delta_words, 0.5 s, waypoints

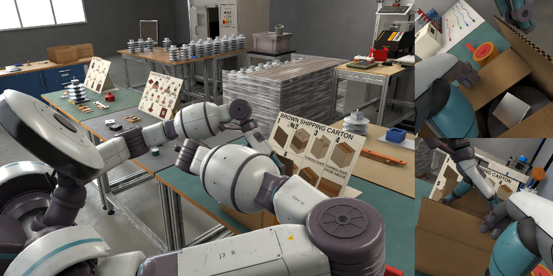R 52 573 927, 12 94 32, 81 -28 51, 77, tips 21 9 153, 34 106 155, 9 106 154. L 169 633 1072, 5 100 1, -61 2 79, 119, tips 22 25 145, 30 -140 148, 6 -141 149. Base. Camera 796, -2 41 91, 100 5 0

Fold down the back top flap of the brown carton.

R right 29 down 37 away 70 tipaway 7 ccw 5 tipright 16 close 1t500500500i500500500m500500500 L left 1 down 9 away 3 tipaway 0t502500500i500500499m500505501 B500500500
